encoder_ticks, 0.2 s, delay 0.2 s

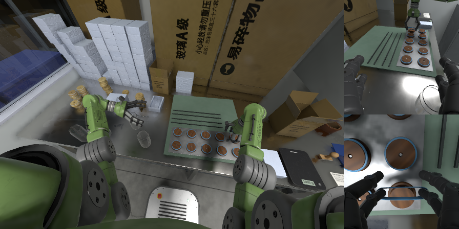R joints 19 -8 84 18 44 -117 20, 513 -325 819, 1 9 -100, 100 0 1, 60, tips 19 -38 146, 18 38 147, -18 39 147, -18 -38 147. L joints 35 -3 86 10 128 -151 55, 504 239 978, 15 -90 -40, -99 -17 -1, 126, tips 19 73 146, 18 -73 147, -18 -73 147, -18 73 147. Torso joints 670. Base. Camera 107 10 1510, 61 8 -79, 13 -99 0
2268,1957,3007,2249,2554,715,2280,60,19,-38,146,18,38,147,-18,39,147,-18,-38,147,2445,2008,3025,2167,3505,326,2669,126,19,73,146,18,-73,147,-18,-73,147,-18,73,147,670,0,0,2048

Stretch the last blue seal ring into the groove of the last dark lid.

2267,1963,2992,2248,2547,723,2276,60,19,-38,146,18,38,147,-18,43,147,-18,-44,147,2445,2008,3025,2167,3505,326,2669,126,19,73,147,18,-73,147,-18,-73,147,-18,73,147,670,0,0,2048
